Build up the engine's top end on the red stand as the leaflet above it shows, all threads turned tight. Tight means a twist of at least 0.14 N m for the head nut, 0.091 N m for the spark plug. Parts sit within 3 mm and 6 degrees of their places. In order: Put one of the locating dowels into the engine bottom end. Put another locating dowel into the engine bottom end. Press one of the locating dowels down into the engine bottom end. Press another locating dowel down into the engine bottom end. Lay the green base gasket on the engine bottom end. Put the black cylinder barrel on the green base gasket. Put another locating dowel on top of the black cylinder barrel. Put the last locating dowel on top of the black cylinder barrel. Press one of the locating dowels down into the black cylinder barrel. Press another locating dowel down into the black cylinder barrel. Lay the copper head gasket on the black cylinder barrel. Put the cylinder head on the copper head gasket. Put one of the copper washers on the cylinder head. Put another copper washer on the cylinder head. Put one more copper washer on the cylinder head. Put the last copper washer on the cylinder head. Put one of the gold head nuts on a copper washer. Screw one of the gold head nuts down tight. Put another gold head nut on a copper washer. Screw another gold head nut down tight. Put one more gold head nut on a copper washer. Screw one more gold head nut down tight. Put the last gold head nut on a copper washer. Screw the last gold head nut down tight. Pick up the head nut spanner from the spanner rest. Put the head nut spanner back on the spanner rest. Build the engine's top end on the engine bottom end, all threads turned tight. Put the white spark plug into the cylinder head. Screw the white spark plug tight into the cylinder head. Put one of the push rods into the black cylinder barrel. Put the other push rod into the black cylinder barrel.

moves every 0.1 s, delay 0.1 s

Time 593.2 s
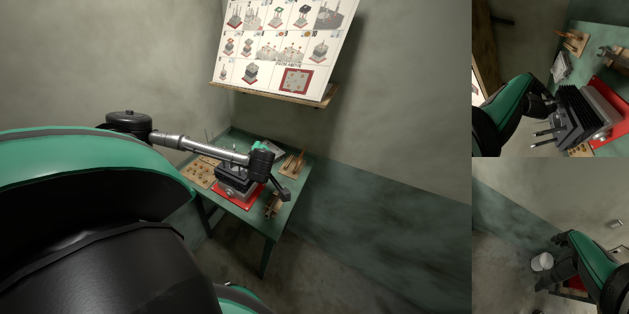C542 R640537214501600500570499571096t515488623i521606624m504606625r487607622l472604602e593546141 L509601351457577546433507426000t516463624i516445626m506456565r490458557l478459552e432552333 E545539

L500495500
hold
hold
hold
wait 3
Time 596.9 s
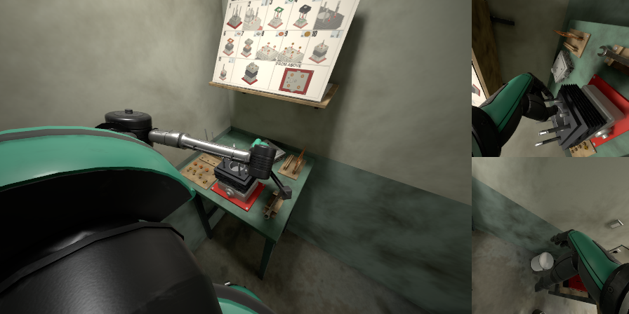C542 R640537214501600500570499571096t515488623i521606624m504606625r487607622l472604602e593546141 L509598351455577546433504426006t515468624i515438625m507457573r490460566l479461559e432551334 E545539

L500491500
L500494500
L500497500
hold
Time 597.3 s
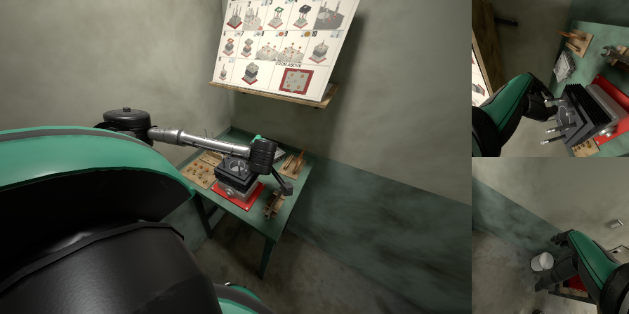C542 R640537214501600500570499571096t515488623i521606624m504606625r487607622l472604602e593546141 L509595351455577546433504426006t515468624i515438625m507457574r490460566l479461559e432550334 E545539

hold
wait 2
L501499498500497498500
L503497496499494496500
L505496493499489494500
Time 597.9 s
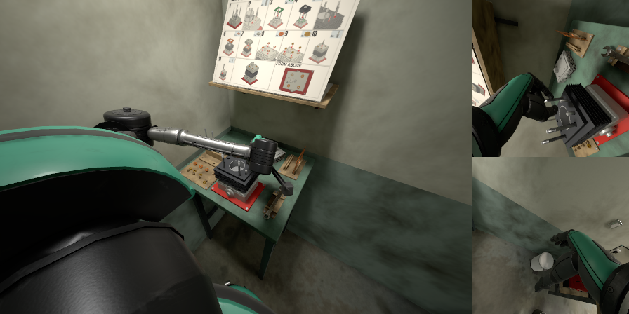C542 R640537214501600500570499571096t515488623i521606624m504606625r487607622l472604602e593546141 L509595351455577545434505425006t515468624i515438625m507457574r490460566l479461559e432550334 E545539

L506494491499486493500
L506494490498484493500e521505506
L506494491498484493500e522487510
L505494492498484493500e523467512
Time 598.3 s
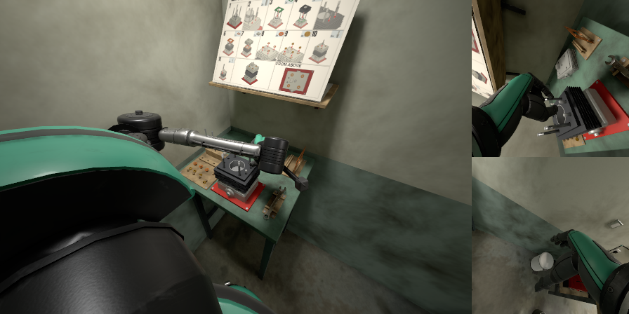C542 R640537214501600500570499571096t515488623i521606624m504606625r487607622l472604602e593546141 L511593347455582535449509415006t515468624i515438625m507457574r490460566l479461559e439553336 E545539

L504493493498485493500e521457511
L502494495499488495500e515465507
L500496497e507482503
Le503496500
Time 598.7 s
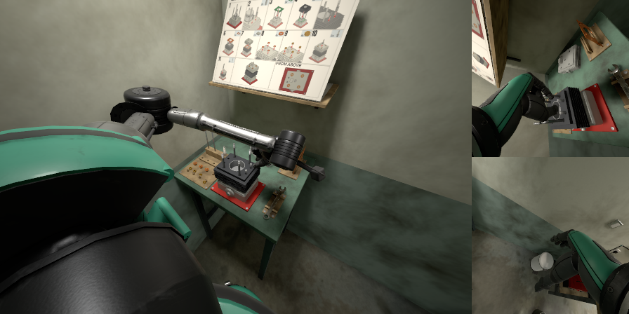C542 R640537214501600500570499571096t515488623i521606624m504606625r487607622l472604602e593546142 L513591344457587525468511406006t515468624i515438625m507457574r490460566l479461559e447539340 E545539

L499500500
hold
hold
L500500500500499500500
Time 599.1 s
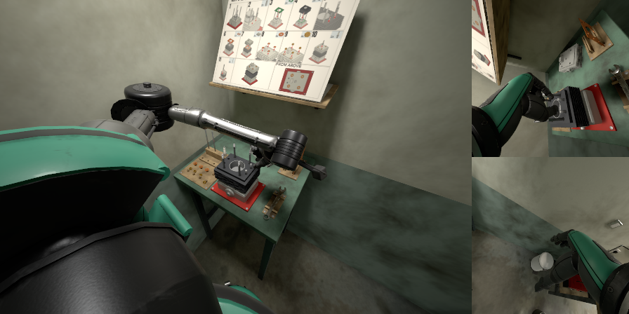C542 R640537214501600500570499571096t515488623i521606624m504606625r487607622l472604602e593546141 L513591344457587524469511406006t515468624i515438625m507457574r490460566l479461559e447539340 E545539

hold
hold
Lt501500500i500499500
Lt515494500i499488502m499500506r500500502
Lt538478491i500462499m498489531r500500516l501502505
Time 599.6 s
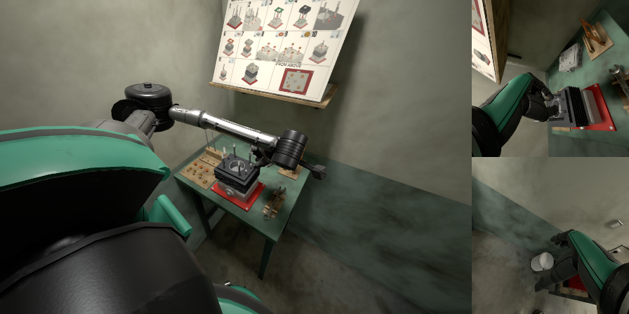C542 R640537214501600500570499571096t515488623i521606624m504606625r487607622l472604602e593546142 L513591344457587524470511405006t515468624i515438625m507457574r490460566l479461559e447539340 E545539

Lt547461476i506437485m496447551r496474548l497493528
Lt533449462i509439474m497403528r493423546l487458544
Lt503448458i509461475m500405492r493403514l479422521
L500499500t488465471i507483485r497429486l483429497
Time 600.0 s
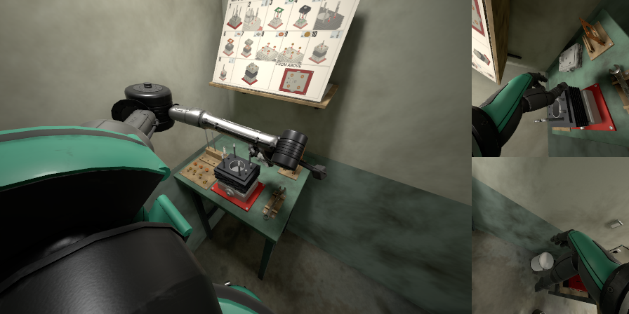C542 R640537214501600500570499571096t515488623i521606624m504606625r487607622l472604602e593546142 L513591344457587524470511405027t567430602i520375613m503402628r486431617l474452592e447539340 E545539

Lt490486489i503496496m502489492l495469489
Lt495499500i502504504m501510508r500491492l499492493
Lt497508510i502514513m500553522r501523513l502506504
L500500500t490515516i503519515m500595496r505577512l508542512
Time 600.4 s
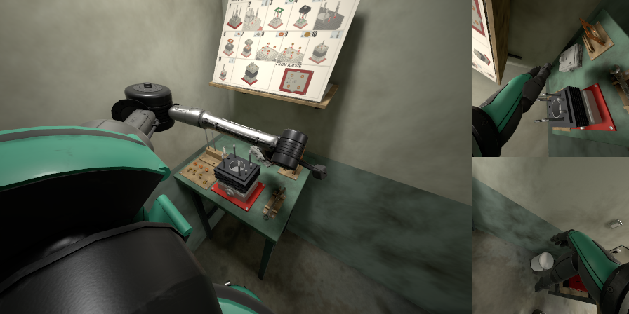C542 R640537214501600500570499571096t515488623i521606624m504606625r487607622l472604602e593546142 L513591344457587524470511405025t558397575i526361601m505355610r483360603l459386593e447539340 E545539

Lt482520516i502522515m501589454r507599472l517575489
Lt481516511i501514508m502550442r505568443l516564459
Lt486509504i500509505r502522448l514528453
Lt494502499i500506502m500501489
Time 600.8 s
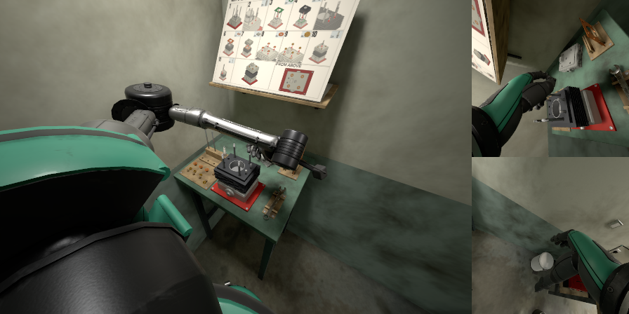C542 R640537214501600500570499571096t515488623i521606624m504606625r487607622l472604602e593546141 L513591344457587524470511405000t539417593i529385619m506459579r490462582l475460581e447539340 E545539

Lt498502500m500500494l501501494
Lm500499495r500500498l500500498
L501497497499494497500e507487501
L502495494498487495500e514477502
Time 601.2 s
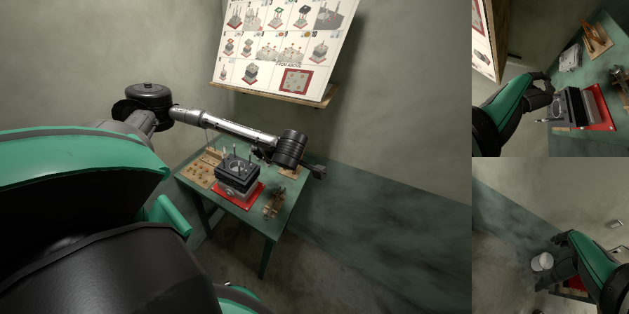C542 R640537214501600500570499571096t515488623i521606624m504606625r487607622l472604602e593546142 L513591344457587524470511405000t533421594i529391621m505460565r490462559l478464556e447539340 E545539

L503493492498483493500l500499499e515473502
L502493492498483493500e514478500
L502494493497483493500e509484500
L501495494497483493500e506489500
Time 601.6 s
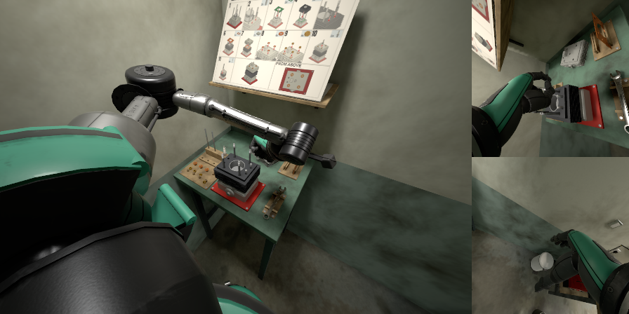C542 R640537214501600500570499571096t515488623i521606624m504606625r487607622l472604602e593546142 L514589341461591513491511401000t533422595i529391621m505460564r490462559l478462555e453529340 E545539

L501497495496483492500e504491500
L501497496496484492500e501490498
L502497496496484491500e499489498
L502499496496484491500e499490498
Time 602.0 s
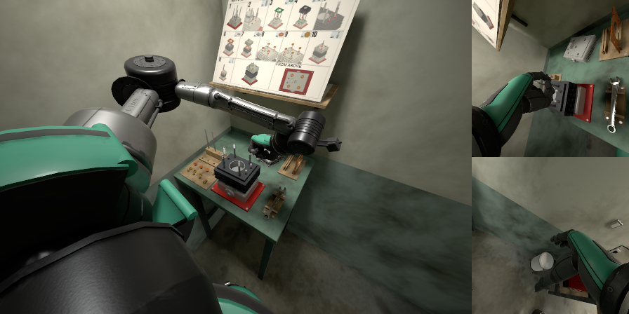C542 R640538214501600500570499571096t515488623i521606624m504606625r487607622l472604602e593546141 L515588338470595500516505401000t533422595i529391621m505460564r490462559l478462555e455525340 E545539

L502500497496484491500e497491498
L501499499495484490500e492493498
L500501500495484490500
L500501500496485490500
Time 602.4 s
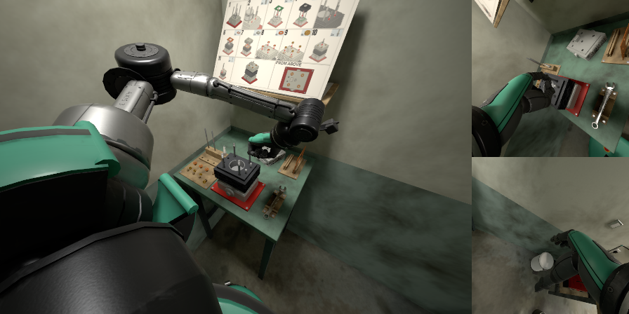C542 R640537214501600500570499571096t515488623i521606624m504606625r487607622l472604602e593546141 L516587336484598489538496408000t533422595i529391621m505460564r490462559l478462555e453521339 E545539

L500503500496485490500
L500502502496485490500
L499503504496485490500
L498504505497485490500e486502497
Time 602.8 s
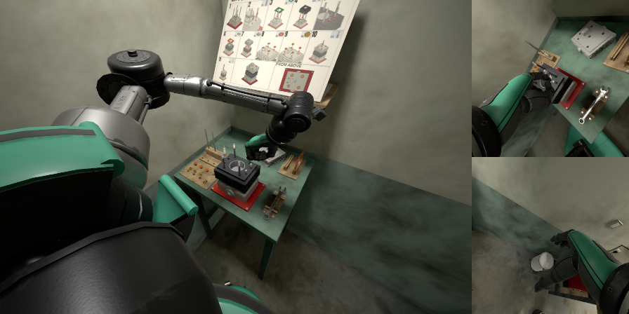C542 R640537214501600500570499571096t515488623i521606624m504606625r487607622l472604602e593546142 L517588336501598482556485418000t533422595i529391621m505460564r490462559l478462555e448524339 E545539

L498506505498487491500e486504498
L498508504498490493500e489505498
L499508503499495496500
L499509501
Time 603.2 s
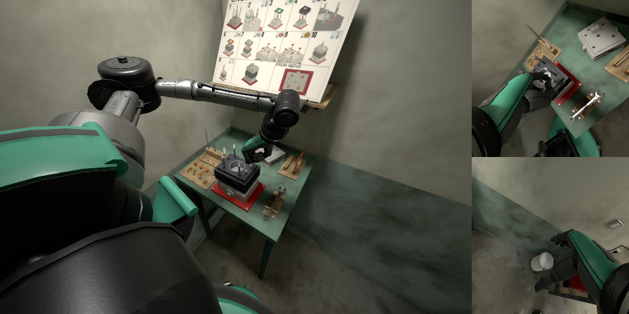C542 R640538214501600500570499571096t515488623i521606624m504606625r487607622l472604602e593546142 L517591338517597480567474431000t533422595i529391621m505460564r490462559l478462555e443526338 E545539

L500504500
L500502500500500500500
hold
hold
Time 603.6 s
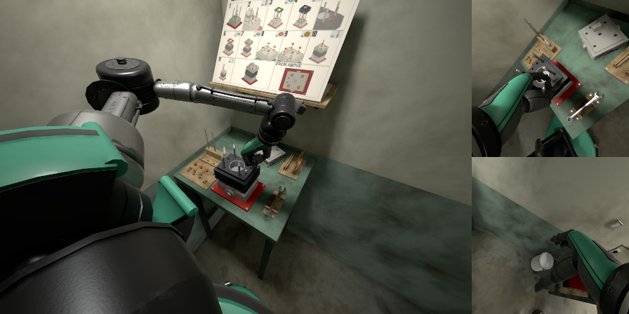C542 R640537214501600500570499571096t515488623i521606624m504606625r487607622l472604602e593546142 L516593339518596480568473432000t533422595i529391621m505460564r490462559l478462555e442526338 E545539

hold
L500501500
L500502500
L500504500
L500505500500499499500
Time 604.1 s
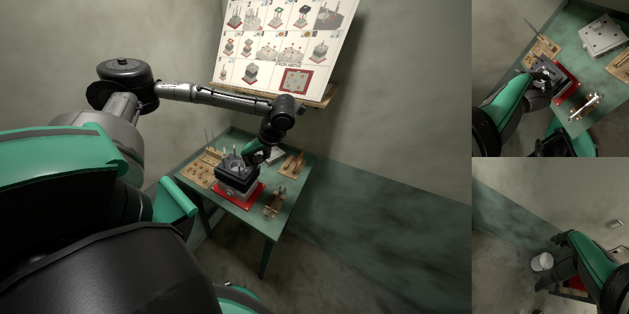C542 R640537214501600500570499571096t515488623i521606624m504606625r487607622l472604602e593546141 L517594339518596480568473432000t533422595i529391621m505460564r490462559l478462555e442526338 E545539

L500506500
L500506499i499501501
L501505499
L501505499
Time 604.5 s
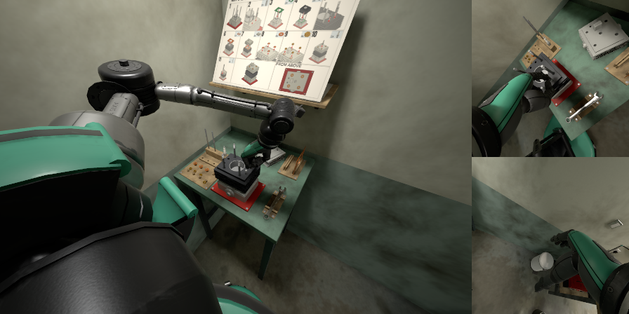C542 R640537214501600500570499571096t515488623i521606624m504606625r487607622l472604602e593546142 L517596339519596481568473432000t533422595i529388620m505460564r490462559l478462555e442527338 E545539

hold
hold
Li501500500
hold
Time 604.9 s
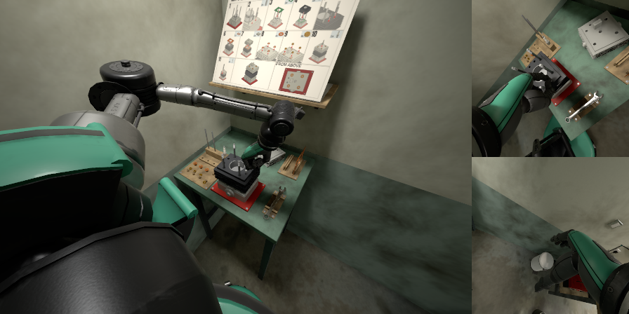C542 R640537214501600500570499571096t515488623i521606624m504606625r487607622l472604602e593546141 L517597338519596480568473432000t533422595i528391622m505460564r490462559l478462555e443527338 E545539

hold
Li500499500
L500501500
L500503501
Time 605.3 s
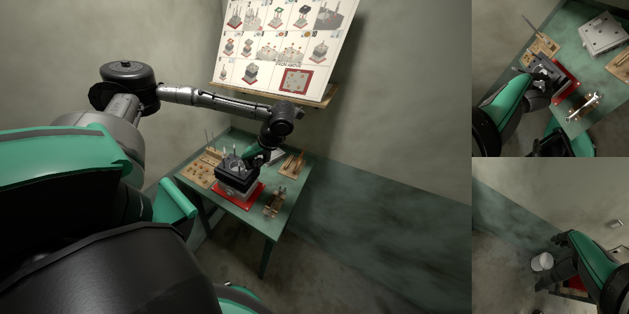C542 R640537214501600500570499571096t515488623i521606624m504606625r487607622l472604602e593546142 L517597338519596480568473432000t533422595i529390621m505460564r490462559l478462555e442527338 E545539

L499504501
L499504501i500501500
L499505501
hold
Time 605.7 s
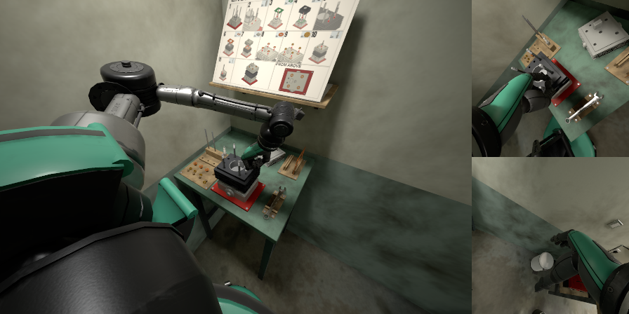C542 R640537214501600500570499571096t515488623i521606624m504606625r487607622l472604602e593546142 L517598339519596481568473432000t533422595i529389621m505460564r490462559l478462555e443528339 E545539

hold
hold
L500504499
L500505499
L499506498i499501500
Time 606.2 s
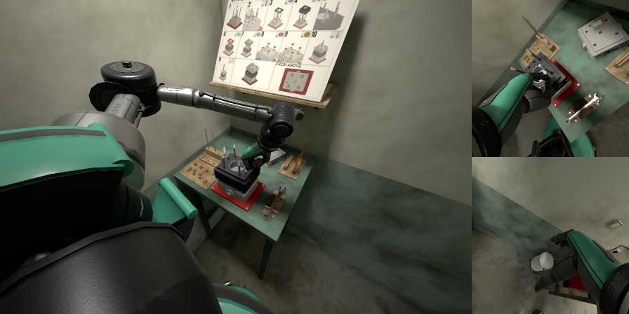C542 R640537214501600500570499571096t515488623i521606624m504606625r487607622l472604602e593546142 L517598339519597482568474432000t533422595i529389621m505460564r490462559l478462555e443528339 E545539

L499507498
hold
Li499502501
hold
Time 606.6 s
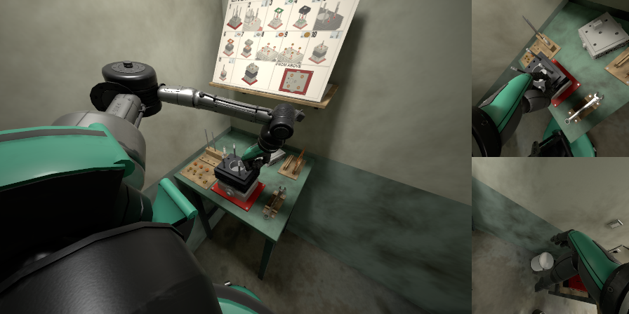C542 R640538214501600500570499571096t515488623i521606624m504606625r487607622l472604602e593546142 L517598339518597483568475431000t533422595i529390621m505460564r490462559l478462555e443528339 E545539

hold
L499505500i499503502
L499503500
L499502500
L499500500i499501501
L499498500
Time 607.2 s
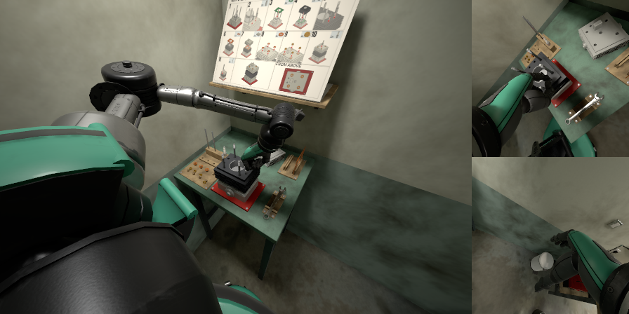C542 R640537214501600500570499571096t515488623i521606624m504606625r487607622l472604602e593546142 L516598339518597482568475431000t533422595i529391622m505460564r490462559l478462555e443528339 E545539

L499496500
L500491500
L500485500
L500484500i501499499
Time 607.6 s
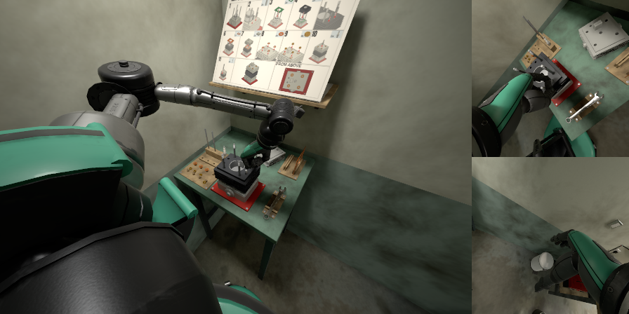C542 R640537214501600500570499571096t515488623i521606624m504606625r487607622l472604602e593546141 L516595339519596481568473432000t533422595i528391622m505460564r490462559l478462555e442527338 E545539

L500487500
L501492500
hold
L500500500
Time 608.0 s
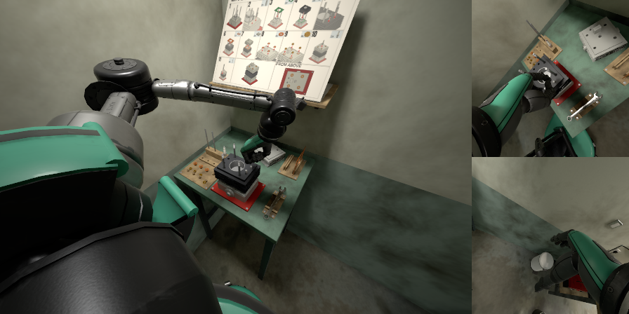C542 R640537214501600500570499571096t515488623i521606624m504606625r487607622l472604602e593546142 L517590339519596480568473432000t533422595i529391622m505460564r490462559l478462555e441526338 E545539

hold
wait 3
L498500497
L495500493
L491500488500501501500
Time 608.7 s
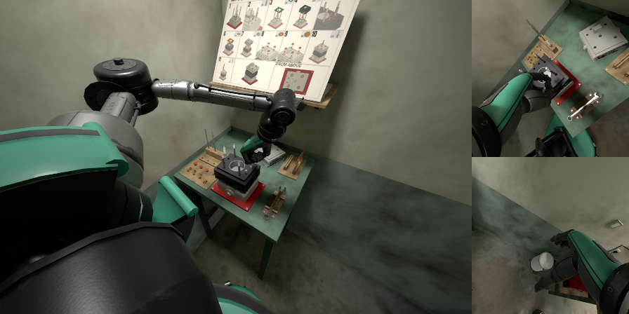C542 R640537214501600500570499571096t515488623i521606624m504606625r487607622l472604602e593546141 L516591338519596480568473432000t533422595i529391621m505460564r490462559l478462555e441526338 E545539

L489501485
L490503486
L492506490
L496507495
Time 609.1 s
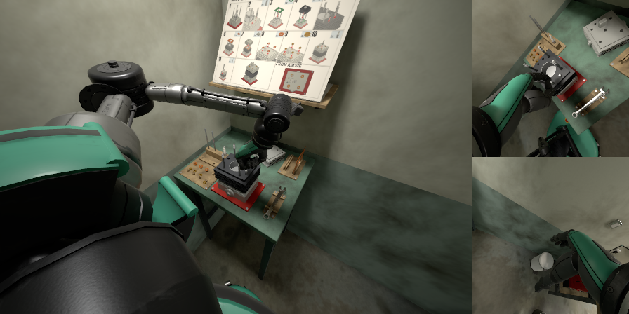C542 R640537214501600500570499571096t515488623i521606624m504606625r487607622l472604602e593546142 L512591333518596480568473431000t533422595i529391621m505460564r490462559l478462555e438527337 E545539

L499506498e499499500
Le501498500
hold
hold
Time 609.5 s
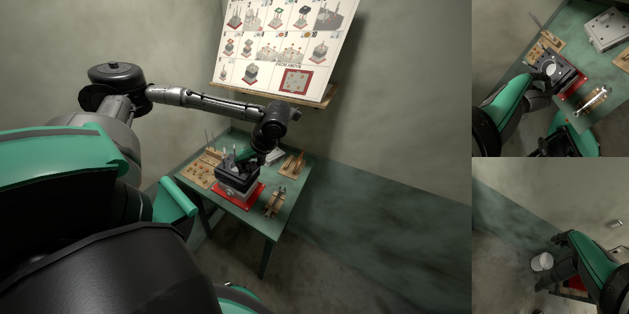C542 R640538214501600500570499571096t515488623i521606624m504606625r487607622l472604602e593546141 L512594332518596480568473431000t533422595i529391621m505460564r490462559l478462555e438527337 E545539

hold
hold
L500501501
L500502501
L500503500
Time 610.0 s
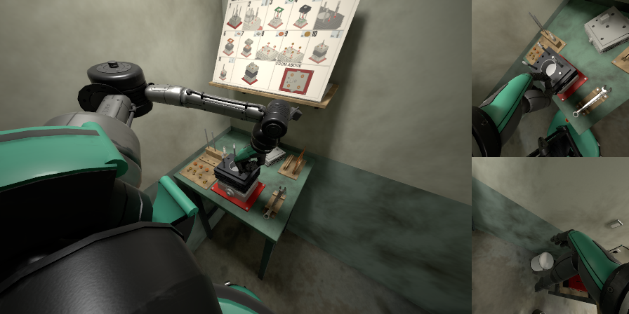C542 R640537214501600500570499571096t515488623i521606624m504606625r487607622l472604602e593546142 L512594332518596480568473432000t533422595i529391621m505460564r490462559l478462555e438527337 E545539

L500505499
L501505499
L501505499
L501505499499500500500
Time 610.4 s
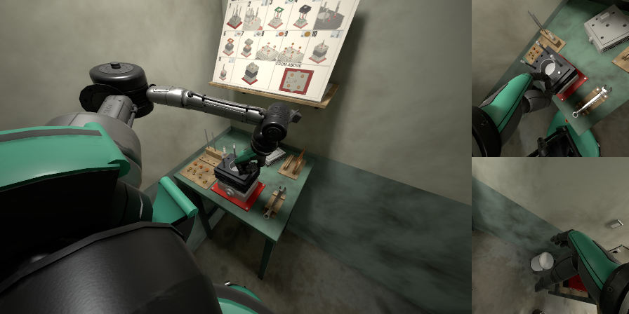C542 R640537214501600500570499571096t515488623i521606624m504606625r487607622l472604602e593546142 L512595332518596481568474431000t533422595i529390621m505460564r490462559l478462555e438528337 E545539

hold
L500503500
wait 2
L500504499
hold
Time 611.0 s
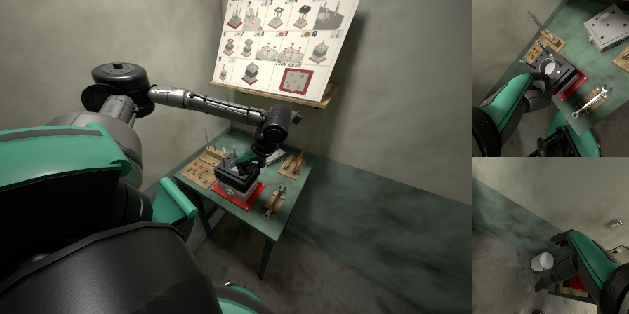C542 R640537214501600500570499571096t515488623i521606624m504606625r487607622l472604602e593546142 L512596332518597481568474431000t533422595i529390621m505460564r490462559l478462555e439528338 E545539

L499505499
L499507500
L499507500i499501501
L499506500
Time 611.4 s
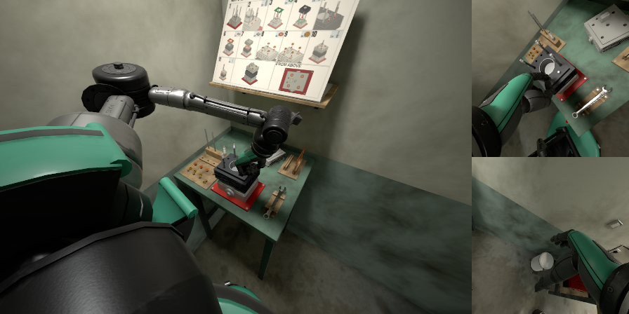C542 R640537214501600500570499571096t515488623i521606624m504606625r487607622l472604602e593546142 L512596332517597481568475431000t533422595i529389621m505460564r490462559l478462555e439528338 E545539

L499506499
hold
hold
hold
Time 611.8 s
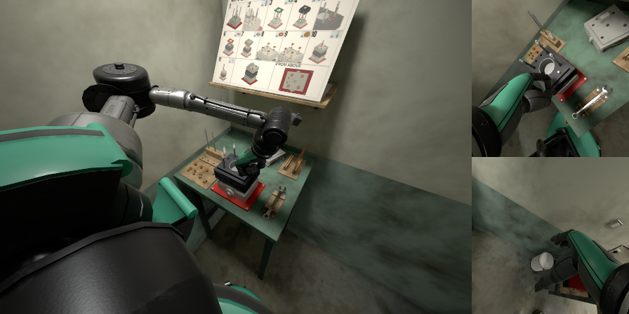C542 R640537214501600500570499571096t515488623i521606624m504606625r487607622l472604602e593546142 L512597332517597482568475431000t533422595i529389621m505460564r490462559l478462555e439528338 E545539

L499506499
L499508499i499501500
L499509499
L499509499i499503501
hold
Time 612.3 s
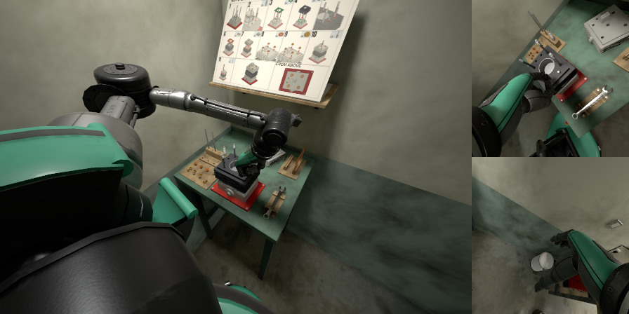C542 R640537214501600500570499571096t515488623i521606624m504606625r487607622l472604602e593546142 L512597332517597482568476431000t533422595i529388620m505460564r490462559l478462555e440528338 E545539

Li498505502
hold
Li498505502
L500507499i498506502
L500508499
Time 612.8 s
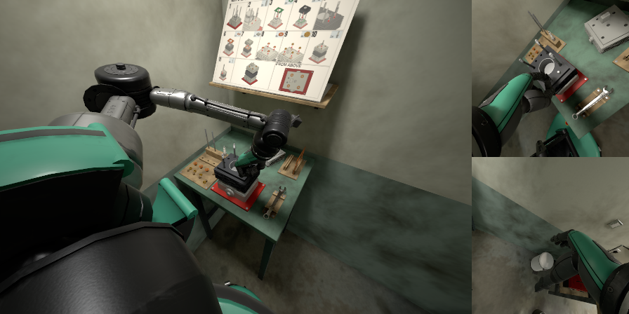C542 R640537214501600500570499571096t515488623i521606624m504606625r487607622l472604602e593546142 L512598332517597483568476431000t533422595i529388620m505460564r490462559l478462555e440529338 E545539

L500509498
L501510497i499506503
L501510497i500505503
Li500506503
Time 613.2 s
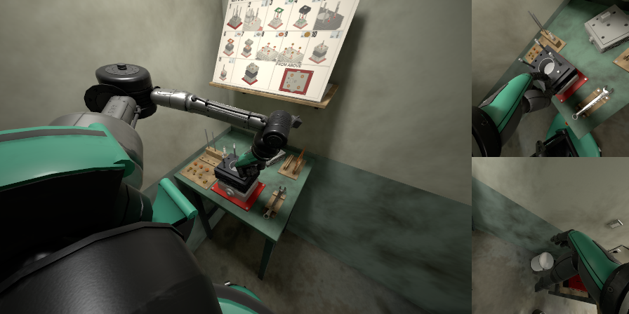C542 R640537214501600500570499571096t515488623i521606624m504606625r487607622l472604602e593546142 L512598332517597483568476431000t533422595i528388620m505460564r490462559l478462555e440529338 E545539

Li500508503
Li500509503
hold
Li501509504
hold
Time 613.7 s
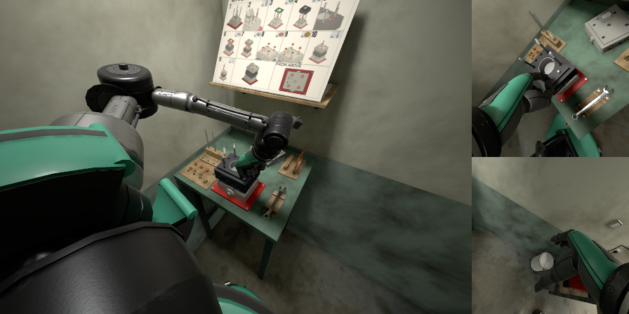C542 R640537214501600500570499571096t515488623i521606624m504606625r487607622l472604602e593546142 L512598332516597484569477431000t533422595i528389621m505460564r490462559l478462555e441529339 E545539

L501507499
L501505499
L501503500i501508503
L501502500
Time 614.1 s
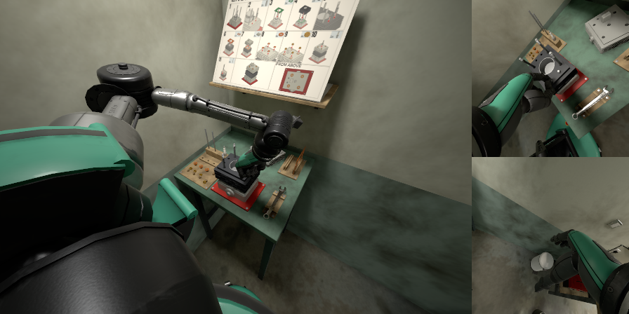C542 R640537214501600500570499571096t515488623i521606624m504606625r487607622l472604602e593546142 L512598331516597483569477431000t533422595i529390622m505460564r490462559l478462555e441528338 E545539

L501501500
L502501500
L502500500
L502498500i500506502
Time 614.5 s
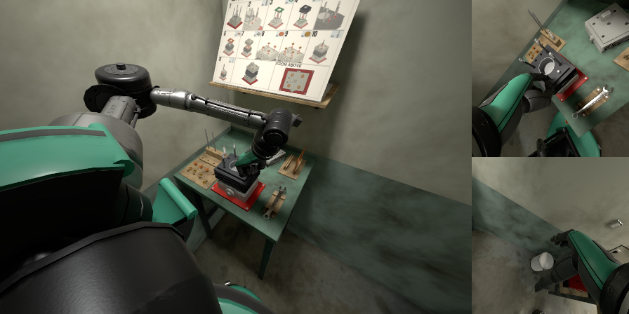C542 R640537214501600500570499571096t515488623i521606624m504606625r487607622l472604602e593546142 L512597331517597481568475432000t533422595i529391622m505460564r490462559l478462555e440528338 E545539

L501495500
L500490500i499506501
L499486500i499500499
L498485500i500495498
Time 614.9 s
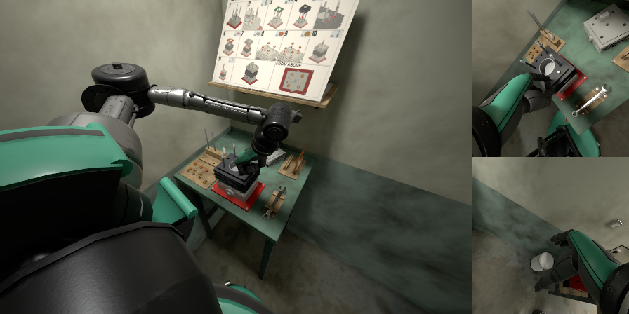C542 R640537214501600500570499571096t515488623i521606624m504606625r487607622l472604602e593546141 L512594331518596480568473432000t533422595i529397624m505460564r490462559l478462555e439528337 E545539

L498488501i500494498e496494498
L499493501
hold
hold
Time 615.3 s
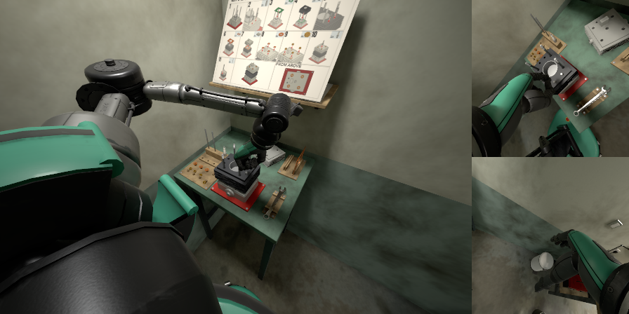C542 R640537214501600500570499571096t515488623i521606624m504606625r487607622l472604602e593546142 L512591332518596480568473432000t533422595i529391621m505460564r490462559l478462555e438526337 E545539

hold
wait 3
L507499505503501500500
L513499510505502499500
L511499508504502499500
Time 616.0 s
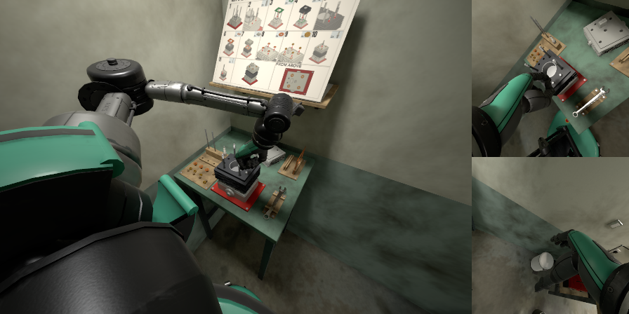C542 R640537214501600500570499571096t515488623i521606624m504606625r487607622l472604602e593546142 L513590333518597482567475430000t533422595i529391621m505460564r490462559l478462555e439526337 E545539

hold
hold
hold
hold
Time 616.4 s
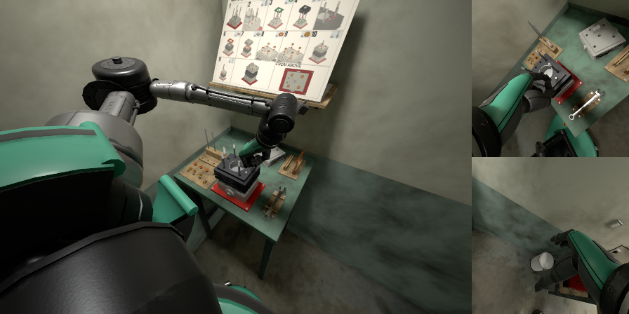C542 R640537214501600500570499571096t515488623i521606624m504606625r487607622l472604602e593546141 L515590335518597484566476429000t533422595i529391621m505460564r490462559l478462555e441526338 E545539

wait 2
Lt500502502m500500501
L500500500t499516516i499501501m500501512
Lt494540529i497505503m500490541r500500502l501500501
Lt488575526i496504503m500459556r500499503l501500502
